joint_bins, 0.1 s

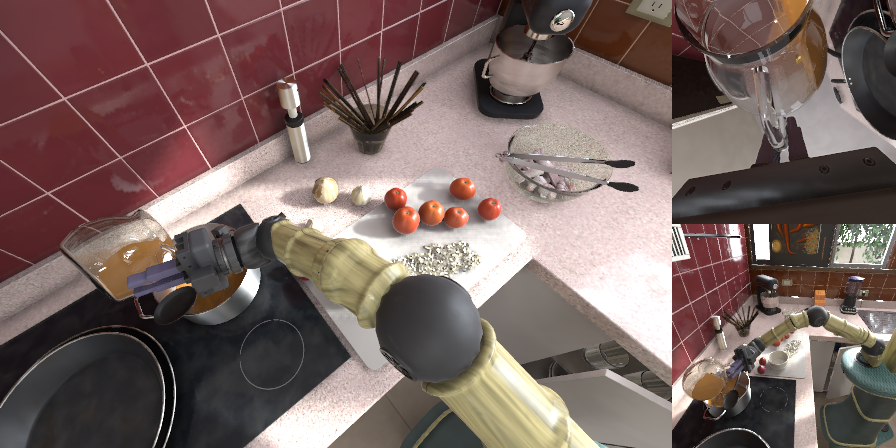R joints -8 56 -1 70 111 76 154, 732 301 1169, 26 96 13, -19 18 -96, 11. Torso joints 697. Camera 392 148 1602, 43 -29 -85, -64 -77 -6

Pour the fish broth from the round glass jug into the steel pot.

130 129 131 128 131 129 131 1 128
